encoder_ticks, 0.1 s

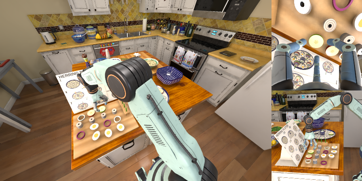R joints -22 34 79 -4 60 -68, 527 217 70, 0 -1 -100, -3 100 -1, 65, tips 0 -41 147, 35 20 147, -35 20 147. Torso joints 276. Base. Camera 45 172 616, 64 -33 -70, -47 -89 0
1794,2439,2942,2005,2731,1275,65,0,-41,147,35,20,147,-35,20,147,276,0,0,2048

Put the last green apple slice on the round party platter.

1797,2452,2953,2005,2707,1274,65,0,-41,147,35,20,147,-34,20,147,276,0,0,2048
